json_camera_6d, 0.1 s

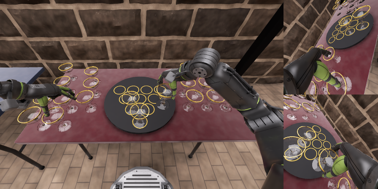R 116 -20 515, 0 68 74, -47 -65 60, 82, tips 15 -1 125, 24 96 126, 6 96 125, -10 43 56, -22 41 51. L -359 47 488, -1 66 75, -60 60 -53, 96, tips 15 12 123, 24 -106 124, 6 -106 126, -10 -40 66, -22 -39 60. Base. Head 0 48. Camera 545, 0 -67 -74
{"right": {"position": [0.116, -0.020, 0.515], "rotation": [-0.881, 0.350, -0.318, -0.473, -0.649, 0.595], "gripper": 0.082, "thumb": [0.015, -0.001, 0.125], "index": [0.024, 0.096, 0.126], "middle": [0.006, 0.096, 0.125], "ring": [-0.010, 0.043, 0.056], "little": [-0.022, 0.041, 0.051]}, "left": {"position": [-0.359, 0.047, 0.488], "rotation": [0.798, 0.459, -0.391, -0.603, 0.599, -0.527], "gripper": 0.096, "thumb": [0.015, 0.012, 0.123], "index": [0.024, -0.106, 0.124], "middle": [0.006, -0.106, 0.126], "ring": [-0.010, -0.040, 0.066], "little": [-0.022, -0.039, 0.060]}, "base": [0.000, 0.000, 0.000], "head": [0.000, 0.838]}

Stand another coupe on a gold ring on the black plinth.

{"right": {"position": [0.072, -0.012, 0.540], "rotation": [-0.894, 0.334, -0.300, -0.449, -0.661, 0.601], "gripper": 0.067, "thumb": [0.015, 0.011, 0.126], "index": [0.023, 0.089, 0.127], "middle": [0.006, 0.090, 0.126], "ring": [-0.010, 0.042, 0.056], "little": [-0.021, 0.041, 0.051]}, "left": {"position": [-0.396, 0.063, 0.492], "rotation": [0.781, 0.473, -0.408, -0.625, 0.587, -0.516], "gripper": 0.096, "thumb": [0.015, 0.012, 0.123], "index": [0.024, -0.106, 0.124], "middle": [0.006, -0.107, 0.125], "ring": [-0.010, -0.040, 0.066], "little": [-0.021, -0.039, 0.059]}, "base": [0.000, 0.000, 0.000], "head": [-0.001, 0.841]}
